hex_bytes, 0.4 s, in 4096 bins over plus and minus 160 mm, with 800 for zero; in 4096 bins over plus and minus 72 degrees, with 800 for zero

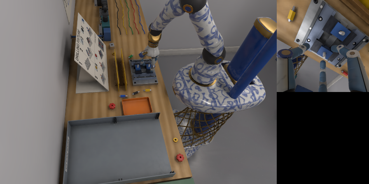R 134 844 862, -1 99 -10, -20 9 97, 62, tips 0 -49 147, 30 17 147, -29 17 147. Base. Camera 910, 6 79 61, 100 -7 0

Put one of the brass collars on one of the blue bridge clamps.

8057EC744800800800904800800800800800800800800800800800800
